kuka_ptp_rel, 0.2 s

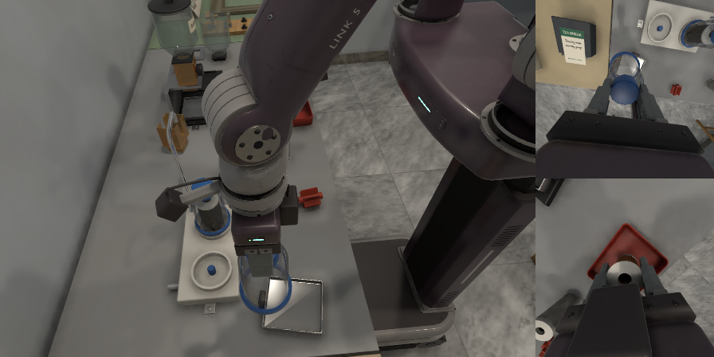R joints 37 45 48 96 0 -29 0, 330 -394 88, 27 -20 -94, -61 -79 0, 52. L joints 14 24 22 98 0 35 164, 441 284 308, 0 0 -100, -4 -100 0, 46. Torso joints 858. Base. Camera 431 506 709, -1 -65 -76, -100 8 -5

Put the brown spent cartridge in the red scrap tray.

R: PTP_REL {A1 0.15, A2 1.93, A3 0.27, A4 -1.59, A5 -0.13, A6 -0.63, A7 -0.03}
R: GRIP(42.1)
L: PTP_REL {A1 0.01, A2 -0.06, A3 0.02, A4 0.07, A5 0.01, A6 -0.04, A7 -0.02}
L: GRIP(36.3)
